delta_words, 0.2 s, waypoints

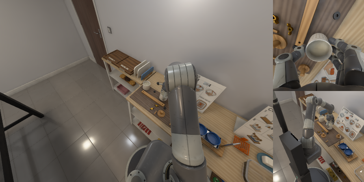R 284 749 539, 0 100 0, 32 -1 95, 75, tips 0 -49 175, 30 38 178, 0 49 178, -30 40 178. Base. Camera 835, 0 79 61, 100 0 0

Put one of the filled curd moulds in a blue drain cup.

R right 75 up 40 near 2 tipaway 0 close 15t500527495i500489498m500479497r500487498 B501500500
